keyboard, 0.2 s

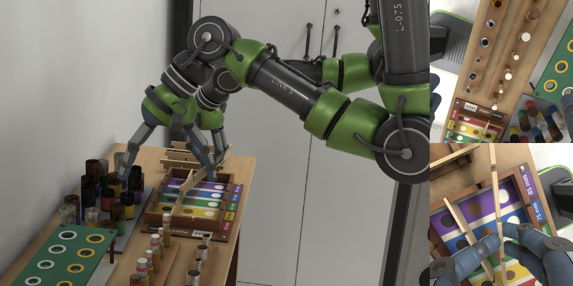R 15 594 1431, 12 99 1, 89 -10 -45, 0, tips 0 -8 144, 12 7 146, -12 7 146. L -56 452 1043, 0 100 0, -99 0 -13, 126, tips 0 75 145, 12 -74 147, -12 -74 147. Base. Camera 675, 2 36 93, 100 -5 0

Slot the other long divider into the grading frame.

R> a4 r1 s26 q8 l1
